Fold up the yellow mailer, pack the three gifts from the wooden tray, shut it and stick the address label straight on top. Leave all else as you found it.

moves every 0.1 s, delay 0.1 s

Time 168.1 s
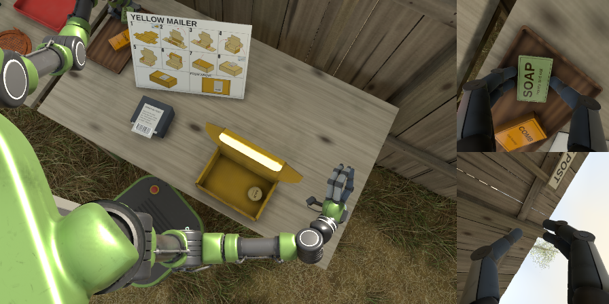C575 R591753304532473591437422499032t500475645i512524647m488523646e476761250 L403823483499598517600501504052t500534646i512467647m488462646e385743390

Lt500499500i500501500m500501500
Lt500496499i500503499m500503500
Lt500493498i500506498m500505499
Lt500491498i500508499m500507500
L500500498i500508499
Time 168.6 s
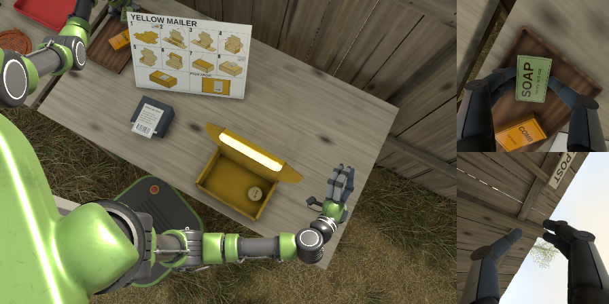C575 R591753304532473591437422500032t500475645i512524647m488523646e476761250 L403823483499598517600501504048t500531645i512468647m488464646e385743390

L500495498i500510499
L500489498t500492499i500511498m500505500
L500478499
L501467498
L509456494499500501500
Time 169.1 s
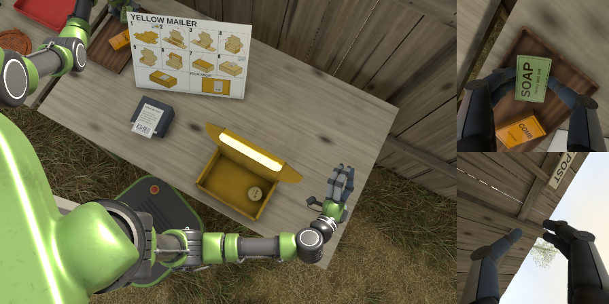C575 R591753304532474591437422500032t500475645i512524647m488523646e476761250 L403820483499599517600500504046t500530645i512468647m488467647e385744389

L520448487497500502500
L531439481497501503500
L539434475496501504500
L546429469497501504500
L550426465498501505500
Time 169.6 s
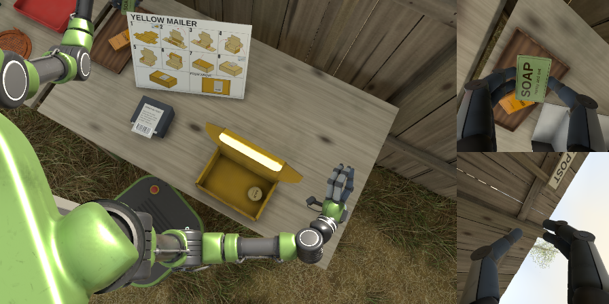C575 R591753304532473591437422500032t500475645i512524647m488523646e476761250 L413797477496599514600504503046t500530645i512468647m488467647e390748382

L553426460499501504500
L554426457501501504500
L555428452502502502500
L556431449503502501500
L555437444504503499500
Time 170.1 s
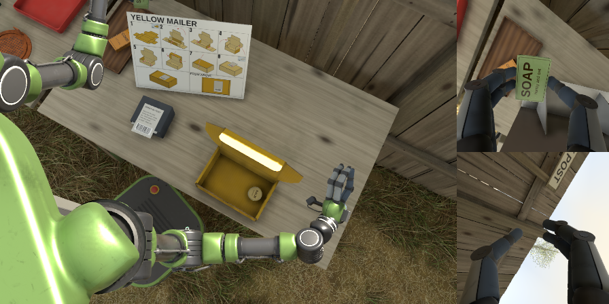C575 R592753304532473591437422500032t500475645i512524647m488523646e476761250 L432771463491599515600509502046t500530645i512468647m488467647e397749379

L554445440504503498500
L551459433503503496500
L549473426501503495500
L545487419499504494500
L541497413496506495500
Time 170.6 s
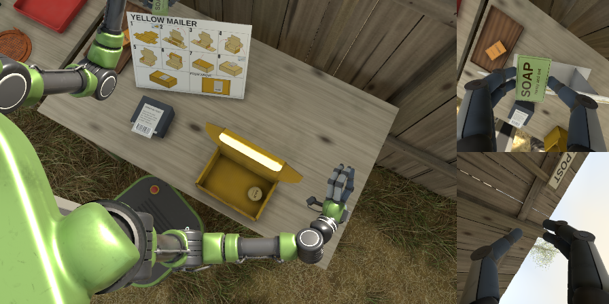C575 R592753304532473591437422500032t500475645i512524647m488523646e476761250 L456750436495598520600505498046t500530645i512468647m488467647e407752368

L536504408494509496500
L531510404492511497500
L526514401491513498500
L522516399491514500500
L517518398491515502500
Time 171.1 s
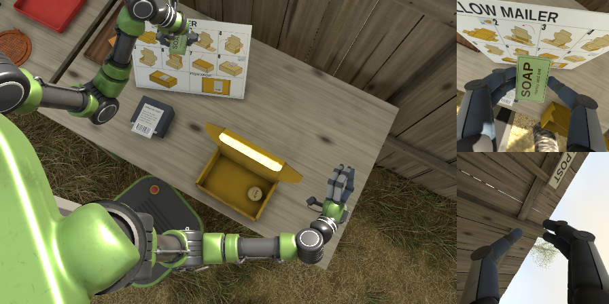C575 R592753304532473591437422499032t500475645i512524647m488523646e476761250 L470753399502599512599500485046t500530645i512468647m488467647e406758351

L513519397491517503500
L510521398491518505500
L508522399491519506500
L507523401493519506500
L506524404494519506500
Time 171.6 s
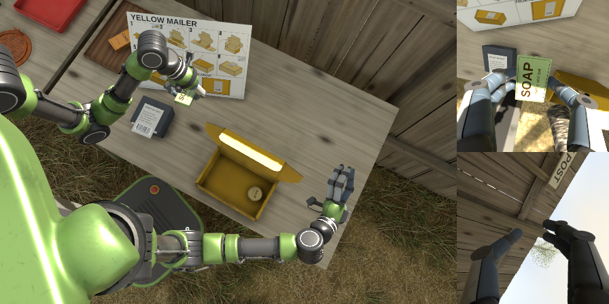C575 R592753304532473591437422499032t500475645i512524647m488523646e476761250 L475760362498600503594503465046t500530645i512468647m488467647e401761340

L508527407496518504500
L510529411499516502500
L514533416502515499500
L518536422505514497500
L525542431508512494500
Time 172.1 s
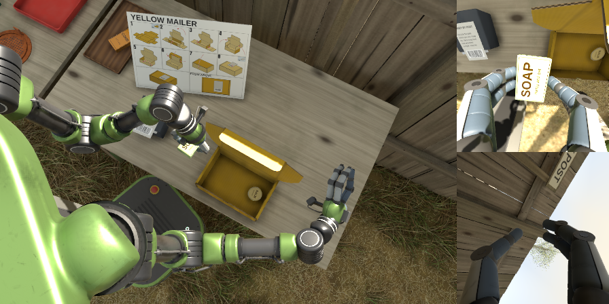C575 R592753304532473591437422499032t500475645i512524647m488523646e476761250 L479770326493600501582506444046t500530645i512468647m488467647e397762332

L532546441509509492500
L542550454509503491500
L550551466508497490500
L561550481505489490500
L566545493502484490500
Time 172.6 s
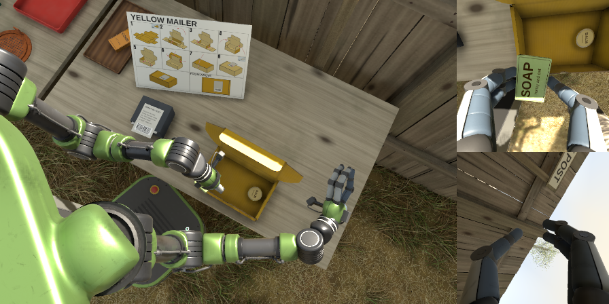C575 R592753304532473591437422499032t500475645i512524647m488523646e477761250 L494788304502599513578507437046t500530645i512468647m488467647e400761327

L551532500500486492500
L530518502
hold
hold
hold
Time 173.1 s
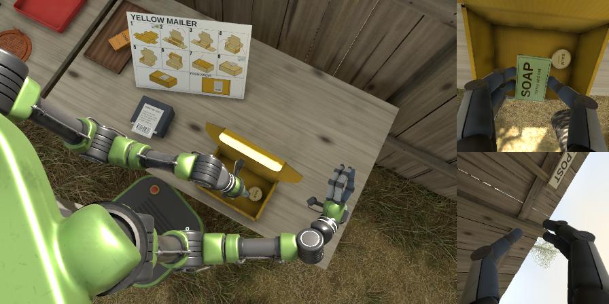C575 R592753304532473591437422499032t500475645i512524647m488523646e476761250 L512800302508599515587501450046t500530645i512468647m488467647e409759325

hold
hold
hold
L499507500
L499516501
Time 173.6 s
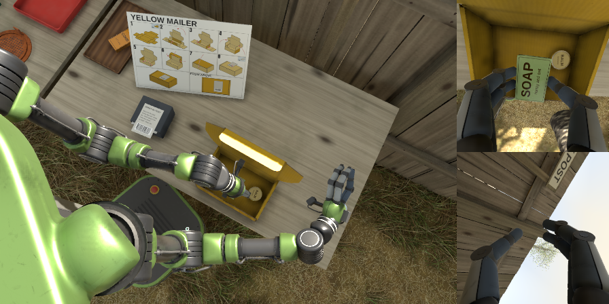C575 R592753304532473591437422499032t500475645i512524647m488523646e476761250 L512801302508598515587500450046t500530645i512468647m488467647e409759325

L498530501
L498540501
L498544501
L499543500
L499535500
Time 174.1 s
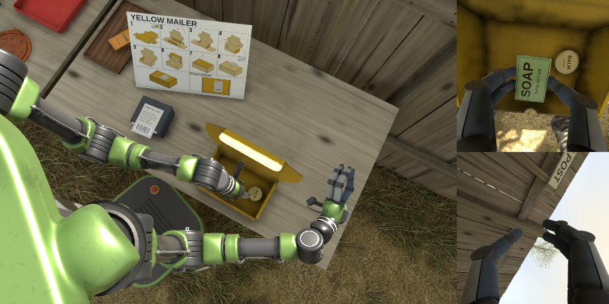C575 R592753304532473591437422499032t500475645i512524647m488523646e476761250 L512812302508599515587501450046t500530645i512468647m488467647e409759325

L498526500
L498516500
L498510500
hold
hold
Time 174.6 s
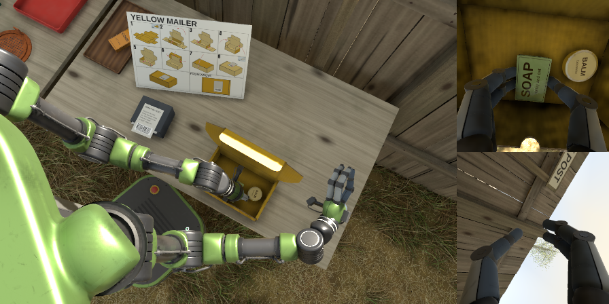C575 R592753304532473591437422499032t500475645i512524647m488523646e476761250 L512823302508598515587500450046t500530645i512468647m488467647e409759325

hold
Lt500494499i500508499m500503500
L499501500t500498500i500503500m500501500
Lt500501500i500499500m500499500
Lt500502500i500498500m500498500
Lt500503500i500496500m500496500
Lt500504500i500496500m500495501
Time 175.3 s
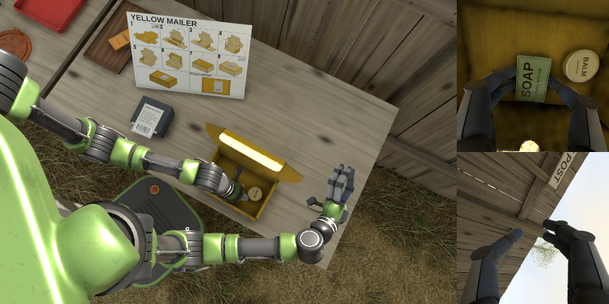C575 R592753304532473591437422499032t500475645i512524647m488523646e476761250 L512823302508599515587500450049t500532646i512467647m488466646e409759325

Lt500513500i500489500m500486501
Lt500520500i500482500m500474500
Lt500525500i500477500m500465498
Lm500465495
Lm500475494
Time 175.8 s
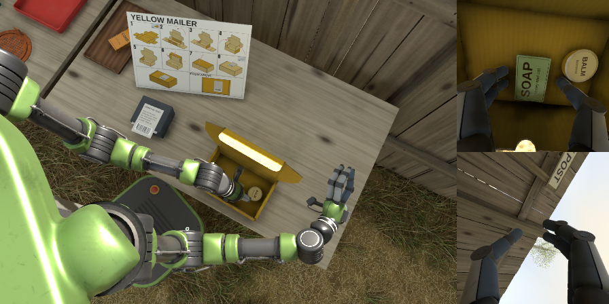C575 R592753304532473591437422499032t500475645i512524647m488523646e476761250 L512823302508599515587501450096t500555646i512445648m488439647e409759325

Li500497499m500499500
Lm500512503
Lm500515504
L499497500
L499492500
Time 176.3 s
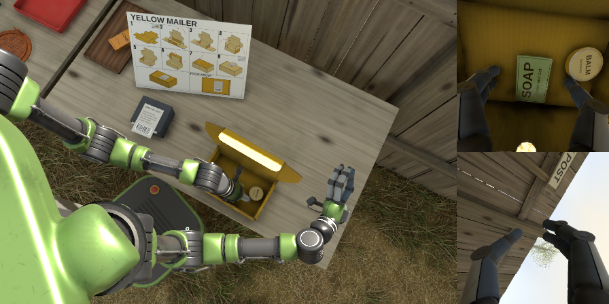C575 R592753304532473591437422499032t500475645i512524647m488523646e476761250 L512824302508598515587500450106t500561646i512440647m488436646e409759325

L499484500m500503500
L498470500
L498457500m500501500
L499449500
L499447500
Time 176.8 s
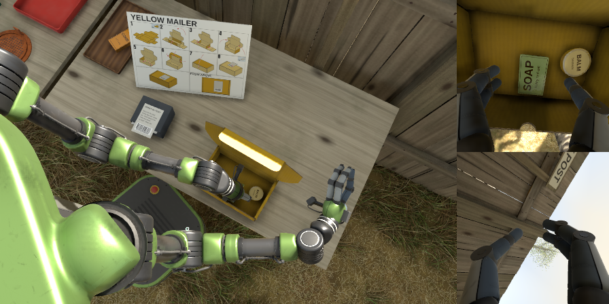C575 R592753304532473591437422499032t500475645i512524647m488523646e476761250 L512814302509598515587500450104t500561646i512440647m488440646e408759325

L499454500
L497464501
L486478506498500500500
L472488512496500501500
L458495520494500501500
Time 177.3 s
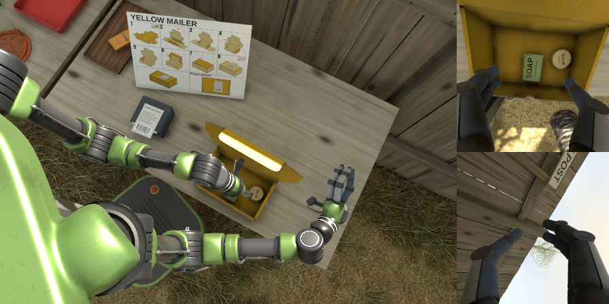C575 R592753304532473591437422499032t500475645i512524647m488523646e476761250 L511799303509599515587500450104t500561646i512440647m488440647e409759325

L448498527492499501500
L443499535491496501500
L440499542490493501500
L439499549490490502500
L439498554490487503500
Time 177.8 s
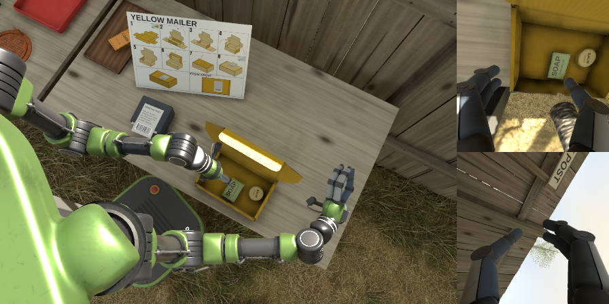C575 R592753304532473591437422499032t500475645i512524647m488523646e476761250 L492798313508600504588495453104t500561646i512440647m488440647e389763331

L438498557491485505500
L438498559492484506500
L437499561494483508500
L437499562496483508500
L437499563498483509500
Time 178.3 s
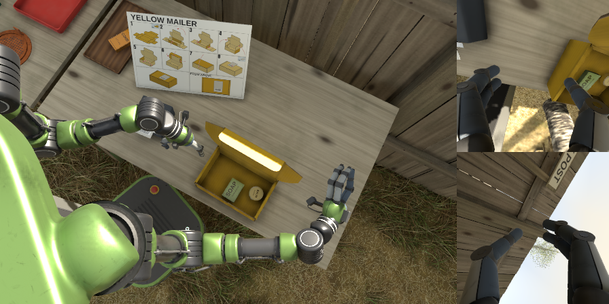C575 R592753304532473591437422499032t500475645i512524647m488523646e477761250 L465797338501600491597496474104t500561646i512440647m488440647e364761326

L437499564499484510500
L437500564500485510500
L436500565502485510500
L436501565504486510500
L435501565506485510500
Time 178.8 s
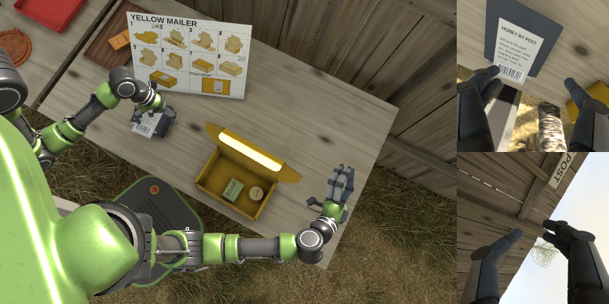C575 R592753304532473591437422499032t500475645i512524647m488523646e477761250 L443797361493599489600507494104t500561646i512440647m488440647e363759316

L434502565509484509500
L434503564511481507500
L435505564513478506500
L437507564514474505500
L442508566515470503500
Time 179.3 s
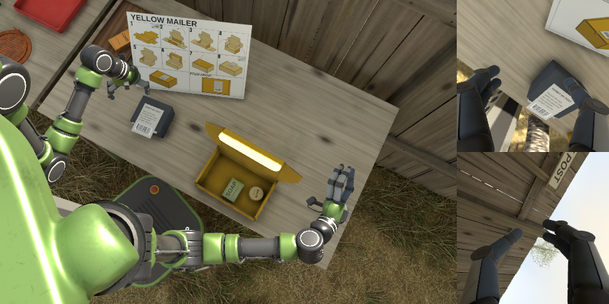C575 R592753304532473591437422499032t500475645i512524647m488523646e477761250 L417798387485599496597515519104t500561646i512440647m488440647e373759309

L448509567514469502500
L459511568512472499500
L471513568510477497500
L483515569507484494500
L493516570504490493500
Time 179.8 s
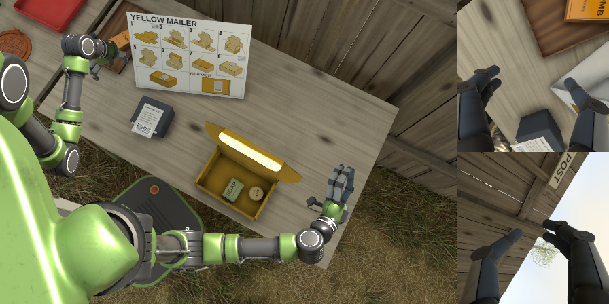C575 R592753304532473591437422499032t500475645i512524647m488523646e477761250 L399802412484599506582510556104t500561646i512440647m488440647e382761315

L501516570500496492500
L506517570497500491500
L509517570494504491500
L510516566493506491500
L507510548
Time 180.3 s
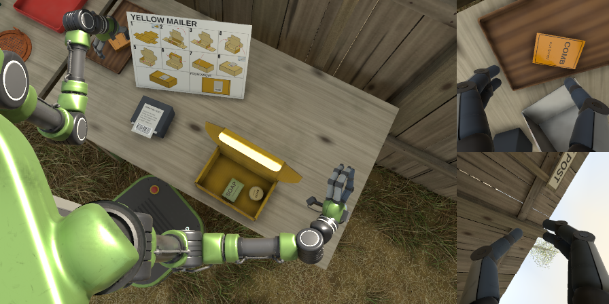C575 R592753304532473591437422500032t500475645i512524647m488523646e477761250 L399809440495600504579502562104t500561646i512440647m488440647e384762341

L504505526
L501501509
hold
hold
hold
